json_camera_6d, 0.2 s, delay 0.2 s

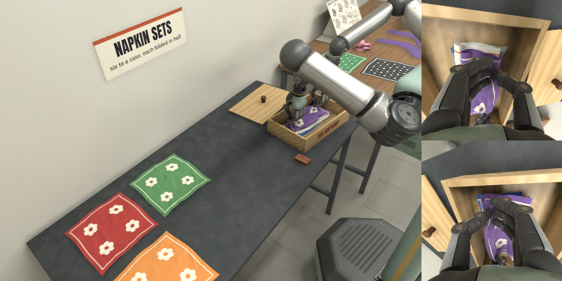R 530 -193 1505, 0 68 73, 63 57 -53, 0, tips 0 -8 144, 23 7 146, 0 10 146, -23 7 146. L 380 -107 1421, -1 68 73, -64 -56 52, 0, tips 0 8 144, 23 -7 146, 0 -9 146, -23 -6 145. Base. Camera 934, -9 -76 -64
{"right": {"position": [0.530, -0.193, 1.505], "rotation": [0.774, -0.460, 0.435, 0.633, 0.568, -0.526], "gripper": 0.000, "thumb": [0.000, -0.008, 0.144], "index": [0.023, 0.007, 0.146], "middle": [0.000, 0.010, 0.146], "ring": [-0.023, 0.007, 0.146]}, "left": {"position": [0.380, -0.107, 1.421], "rotation": [-0.768, 0.465, -0.441, -0.640, -0.565, 0.521], "gripper": 0.000, "thumb": [0.000, 0.008, 0.144], "index": [0.023, -0.007, 0.146], "middle": [0.000, -0.009, 0.146], "ring": [-0.023, -0.006, 0.145]}, "base": [0.000, 0.000, 0.000]}

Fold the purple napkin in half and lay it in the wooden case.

{"right": {"position": [0.523, -0.189, 1.523], "rotation": [0.775, -0.457, 0.437, 0.632, 0.588, -0.505], "gripper": 0.000, "thumb": [0.000, -0.004, 0.142], "index": [0.023, 0.006, 0.146], "middle": [0.000, 0.001, 0.142], "ring": [-0.023, 0.006, 0.146]}, "left": {"position": [0.373, -0.103, 1.440], "rotation": [-0.768, 0.466, -0.440, -0.641, -0.581, 0.502], "gripper": 0.000, "thumb": [0.000, 0.005, 0.142], "index": [0.023, -0.006, 0.146], "middle": [0.000, -0.001, 0.142], "ring": [-0.023, -0.006, 0.145]}, "base": [0.000, 0.000, 0.000]}
